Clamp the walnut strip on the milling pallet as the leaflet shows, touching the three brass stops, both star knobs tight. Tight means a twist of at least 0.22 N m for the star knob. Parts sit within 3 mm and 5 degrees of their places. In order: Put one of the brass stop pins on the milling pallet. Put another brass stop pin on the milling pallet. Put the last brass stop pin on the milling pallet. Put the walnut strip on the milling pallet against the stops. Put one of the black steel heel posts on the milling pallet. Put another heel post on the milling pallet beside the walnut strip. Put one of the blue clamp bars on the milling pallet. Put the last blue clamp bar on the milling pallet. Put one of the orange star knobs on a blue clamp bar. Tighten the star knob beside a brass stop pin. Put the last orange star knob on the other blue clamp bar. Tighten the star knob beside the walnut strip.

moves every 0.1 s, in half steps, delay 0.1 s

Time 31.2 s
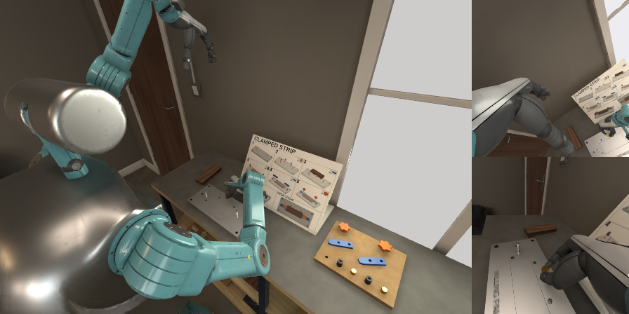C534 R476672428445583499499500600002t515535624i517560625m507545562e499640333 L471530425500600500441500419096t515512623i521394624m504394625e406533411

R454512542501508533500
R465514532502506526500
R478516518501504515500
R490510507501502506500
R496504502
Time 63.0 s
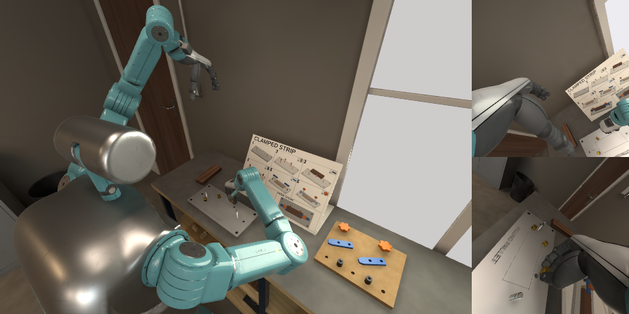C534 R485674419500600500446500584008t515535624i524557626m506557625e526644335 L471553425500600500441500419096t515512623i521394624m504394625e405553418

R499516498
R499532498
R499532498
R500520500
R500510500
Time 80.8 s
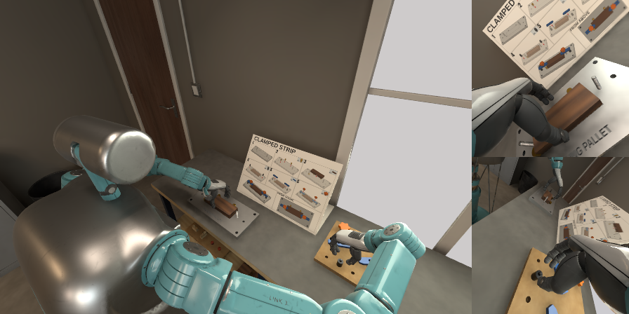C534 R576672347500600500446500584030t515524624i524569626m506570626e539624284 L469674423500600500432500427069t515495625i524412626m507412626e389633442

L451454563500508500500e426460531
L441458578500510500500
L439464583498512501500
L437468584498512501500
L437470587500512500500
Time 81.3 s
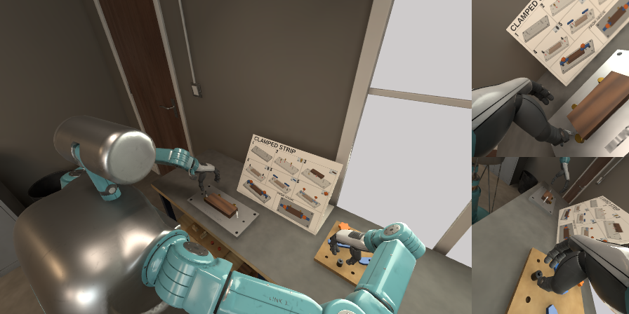C534 R576672348500600500446500584030t515524624i524569626m506570626e539624284 L454663442500600500425500433069t515495625i524412626m507412626e366623448

L435472587500512500500
L435474587500512500500e414466490
L435476587500512500500
L435478587500512500500
L435478587500512500500
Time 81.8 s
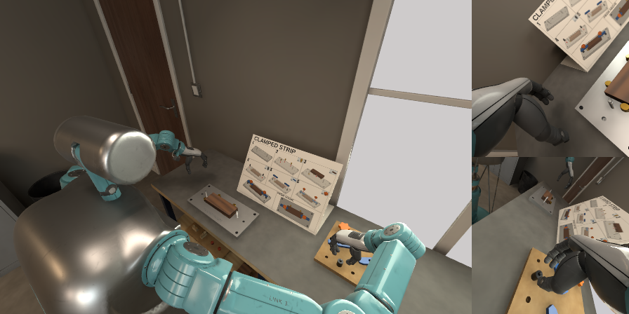C534 R576672347500600500446500584030t515524624i524569626m506570626e539624284 L437656465500600500418500442069t515495625i524412626m507412626e345616445

L435480587500514500500
L435482587500514500500
L437486584500512500500
L449494567501508502500
L462500549501506502500
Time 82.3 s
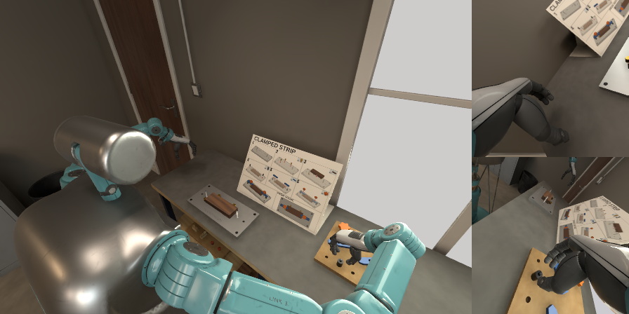C534 R576672348500600500446500584030t515524624i524569626m506570626e539624284 L422652485500600500413500451069t515495625i524412626m507412626e337613442

L480502526
L494502510500502500500
hold
hold
hold
R500514500
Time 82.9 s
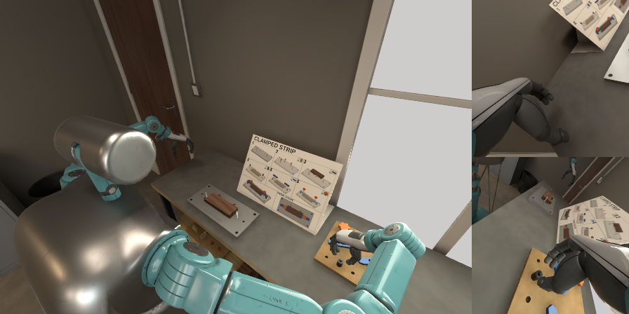C534 R576672348500600500446500584030t515524624i524569626m506570626e539624284 L418652490500600500412500453069t515495625i524412626m507412626e337613442

R500528500500498500500
R500534500
R500530500
R500524500
R500518500
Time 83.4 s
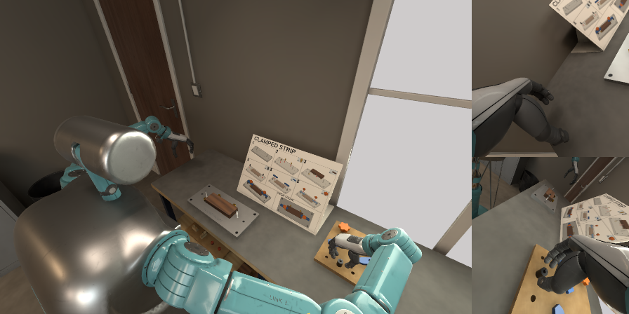C534 R576678348500600500445500583030t515524624i524569626m506570626e538626285 L418652490500600500412500453069t515495625i524412626m507412626e337613442

hold
hold
hold
Rt500506500i500495500m500494500
hold
Ri500494500m500494500
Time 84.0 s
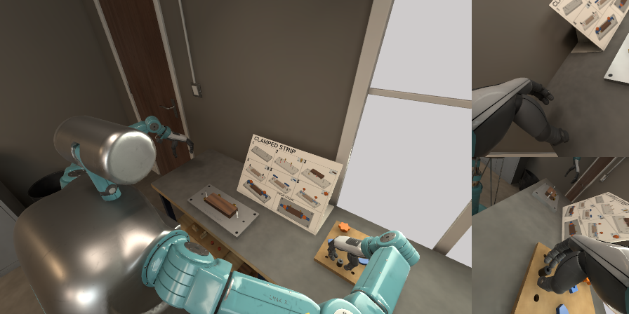C534 R576681348500600500445500583028t515525624i524568626m506569626e538627285 L418652490500600500412500453069t515495625i524412626m507412626e337613442

Rt500504500i500494500m500494500
Rt500504500i500494500m500494500
Ri500494500m500494500
Rt500504500i500494500m500494499
Rt500502499i500498499m500498499
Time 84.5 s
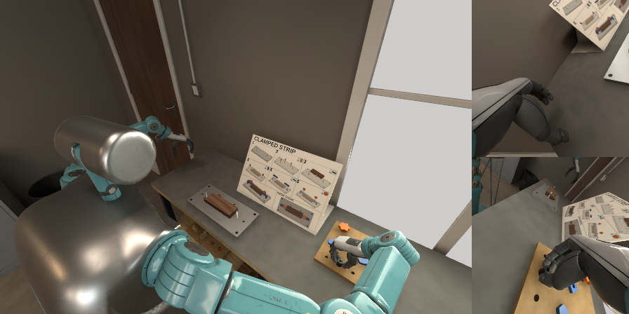C534 R576681348500600500445500583013t515532625i524560626m506559626e538627285 L418652490500600500412500453069t515495625i524412626m507412626e337613442

Rt500507498i499497499m500497498
Rt501512496i499496498m500496497
R500496500t501513496i499495498m500495497
R500488500i499494498m500494498
R500478500i499493498
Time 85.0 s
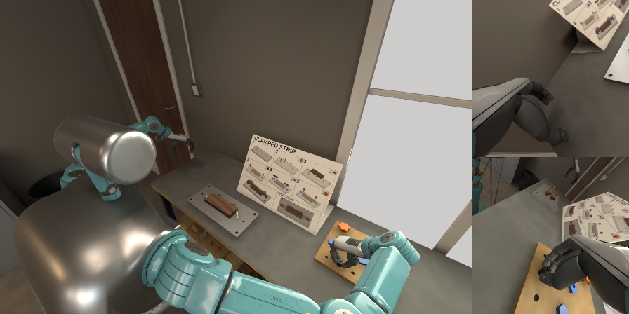C534 R576680348500600500445500583010t516533624i524559626m507558625e538627285 L418652490500600500412500453069t515495625i524412626m507412626e337613442

R498470501m499494498
R487466509500502500500
R467466524500504500500e499478480
R446466539500506500500
R428466553500508500500
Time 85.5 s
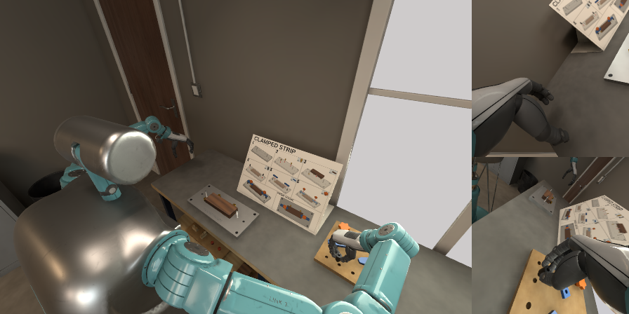C534 R572672351500600500447500585010t515533624i524558626m506558626e538622282 L418652490500600500412500453069t515495625i524412626m507412626e337613442

R418470560500510500500
R413472563501510502500 L500500500
R413474563501510502500
R412476565501510502500
R412478565501510502500
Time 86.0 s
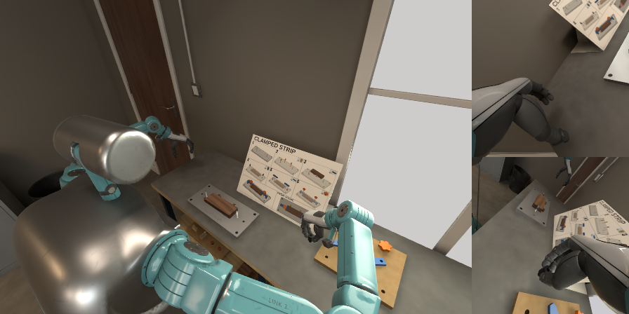C534 R550665366500600499454501589009t515533624i524558626m506558626e538622282 L418652490500600500412500453069t515495625i524412626m507412626e337613442

R411480564501510502500
R411482564500510500500
R412484565502510499500
R412484565503510501500e505520563
R411484564501510502500
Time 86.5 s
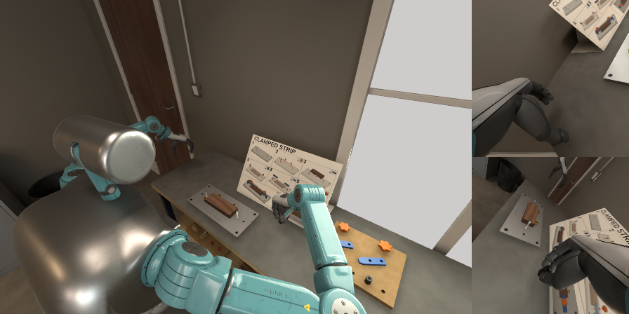C534 R526660384501600500463501593009t516533624i524558626m506558626e540628295 L418652490500600500412500453069t515495625i524412626m507412626e337613442

R411486564500510500500
R409488564500510500500
R409490564501510502500
R410492566501510502500
R410494566502510499500
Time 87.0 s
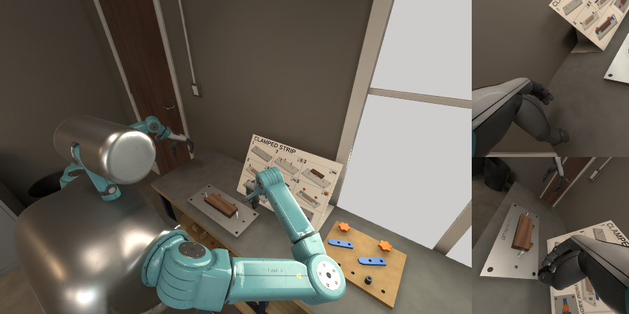C534 R502657401500600499471501596009t516533624i524558626m506558626e537634319 L418652490500600500412500453069t515495625i524412626m507412626e337613442

R411494564502510499500
R411496564500510500500
R411498564500510500500
R410502566500510500500
R409506564503510501500
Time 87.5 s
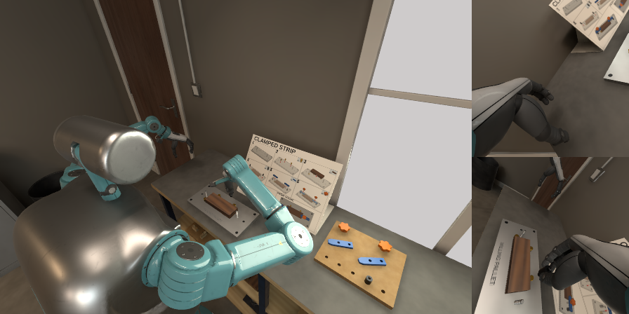C534 R479656418500600499481501598009t516533624i524558626m506558626e524636345 L418652490500600500412500453069t515495625i524412626m507412626e337613442

R409508564503510501500
R411514564500510500500e431494571
R413522563500510500500
R417532561502510499500
R426542554503508501500e440490544
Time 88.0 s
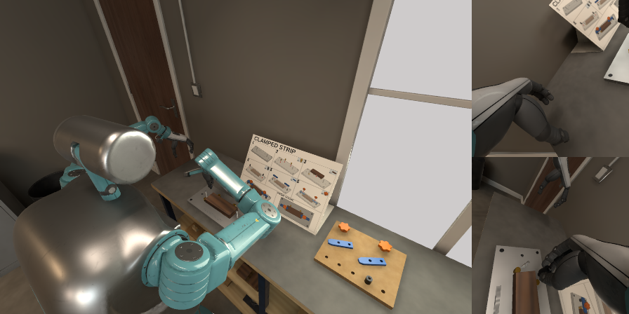C534 R455660435500600499490501599009t516533624i524558626m506558626e505635363 L418652490500600500412500453069t515495625i524412626m507412626e337613442

R442552541503506501500e463478533
R466552526e482480518
R486546512e496486509
R496530505501500502500i498493497e504490503
R501514502
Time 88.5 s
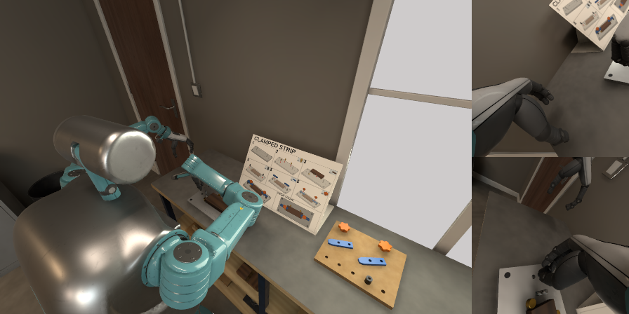C534 R444672442500600500494500600009t516533624i524558626m506558626e499631368 L418652490500600500412500453069t515495625i524412626m507412626e337613442

hold
hold
hold
R502516499e503494501
R503530501e505492502
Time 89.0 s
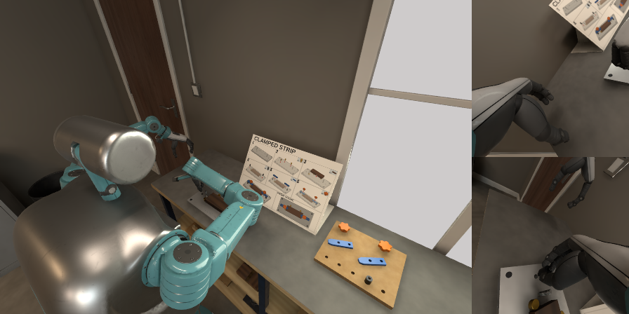C534 R444674443500600500494500600009t515533624i524558625m506558626e500630368 L418652490500600500412500453069t515495625i524412626m507412626e337613442

R504528503e503496501
R503520501
hold
hold
R500502500
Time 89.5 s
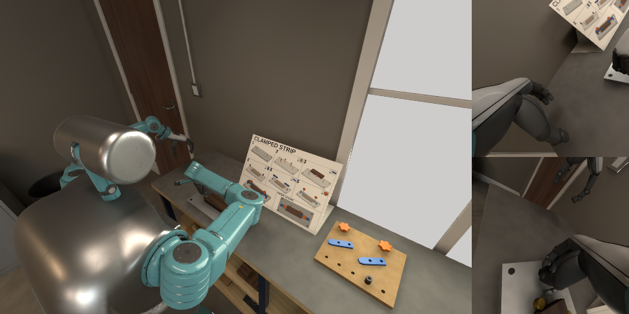C534 R445678443500600500494500600009t515533624i524558625m506558626e500630368 L418652490500600500412500453069t515495625i524412626m507412626e337613442

hold
hold
R500504500
R500510500
R500510500
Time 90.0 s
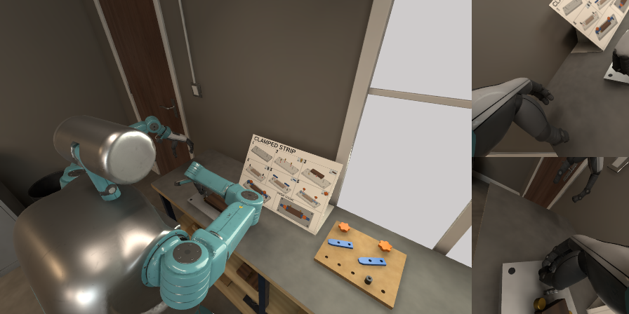C534 R445680443500600500494500600009t515533624i524558625m506558626e500631368 L418652490500600500412500453069t515495625i524412626m507412626e337613442

R500506500t501509498i499495498m500496498
Rt500503499i500498499m500499499
Rt500499500i500501500m500501500
Rt500499500i500502500m500502500
Rt500498500i500502500m500502500
Rt500498500i500503500m500503500
Rt500495500i500507500m500507500
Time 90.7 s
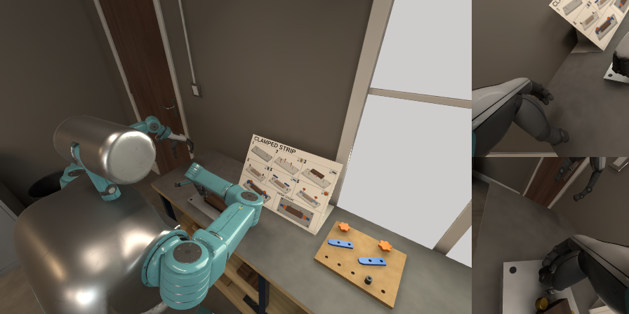C534 R445680443500600500494500600014t515531624i524560625m506560625e500631368 L418652490500600500412500453069t515495625i524412626m507412626e337613442

Rm500507500
Rt500498500m500505500
hold
R500498500
R500488500
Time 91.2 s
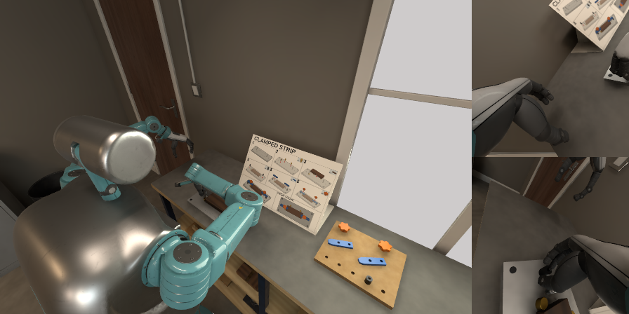C534 R445680443500600500494500600024t515527624i524567625m506567625e500631368 L418652490500600500412500453069t515495625i524412626m507412626e337613442

R502474499500502500500
R507460492500504500500
R516452483500508500500
R542456463500518500500
R563466443500528500500t500497500i499503500m500503500e558488468
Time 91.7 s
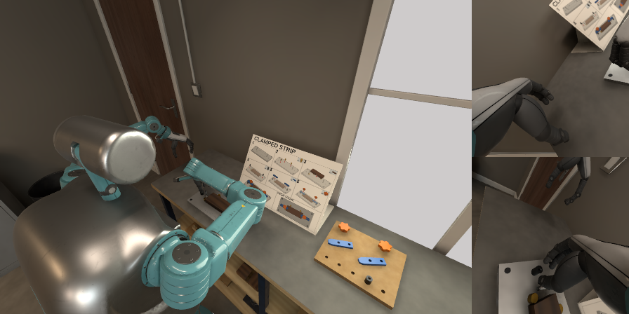C534 R449671439500600500501500600024t515527624i524567625m506567625e505628366 L418652490500600500412500453069t515495625i524412626m507412626e337613442

R579478430500534500500e566492457
R583484426497536499500
R585490425497536499500
R585492425497538499500
R587494424497538499500
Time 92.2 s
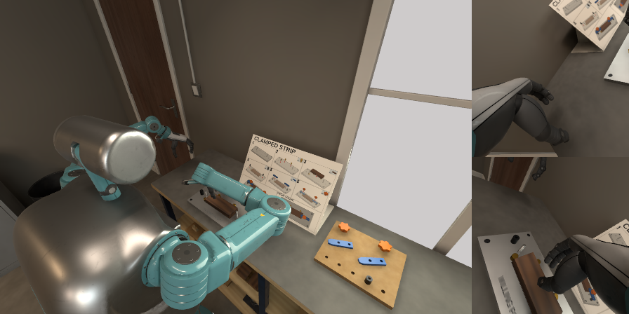C534 R471666420500600500533500595030t515524624i523570625m506570625e521628353 L418652490500600500412500453069t515495625i524412626m507412626e337613442

R588498426499538498500e552498435
R589498427500538500500e548496432
R589498427498538501500e544496428
R589500427497538499500e539498424
R589502427497538499500e536494421
